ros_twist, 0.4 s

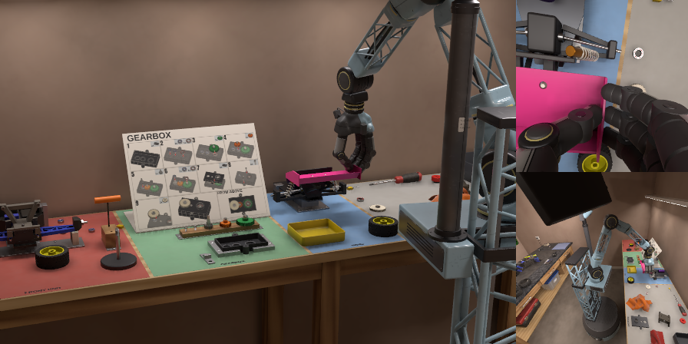R 595 225 1039, 12 -4 -99, 23 -97 7, 0, tips 0 -10 175, 30 7 177, 0 10 178, -30 8 177. Base. Camera -1637 955 1720, 94 -18 -29, -19 -98 0

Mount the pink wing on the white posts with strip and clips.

twist: {linear: {x: 0.002, y: -0.001, z: -0.005}, angular: {x: 0.00, y: 0.00, z: 0.00}}
gripper: {position: 0.000}
thumb: {thumb_x: 0.000, thumb_y: 0.000, thumb_z: 0.000}
index: {index_x: 0.000, index_y: 0.000, index_z: 0.000}
middle: {middle_x: 0.000, middle_y: 0.000, middle_z: 0.000}
ring: {ring_x: 0.000, ring_y: 0.000, ring_z: 0.000}
cmd_vel: {linear: {x: 0.000, y: 0.000}, angular: {z: 0.000}}
